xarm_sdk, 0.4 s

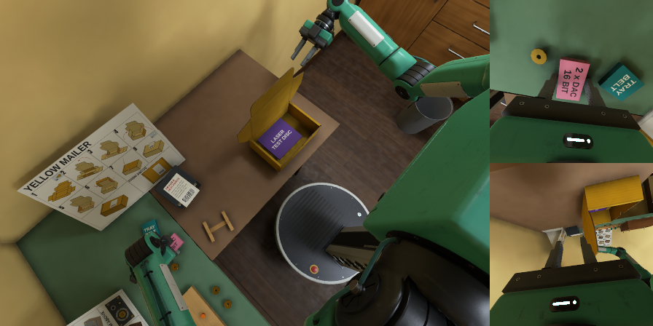R 587 -275 977, 0 86 -51, -100 0 0, 36. L 467 546 818, 1 0 -100, 100 6 1, 56. Base. Camera 267 288 1694, 24 -18 -95, -72 -70 -6
right.set_servo_cartesian([586.8, -274.9, 976.7, 179.6, 59.0, -90.2])
right.set_gripper_position(277)
left.set_servo_cartesian([467.4, 545.7, 818.1, 179.5, 0.3, 93.5])
left.set_gripper_position(431)
base.move(0.0, 0.0, 0.0)

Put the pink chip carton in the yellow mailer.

right.set_servo_cartesian([586.9, -274.7, 976.7, 179.6, 59.0, -90.2])
left.set_servo_cartesian([467.7, 545.5, 818.8, 179.5, 0.3, 93.5])
left.set_gripper_position(369)
base.move(0.0, 0.1, 0.0)
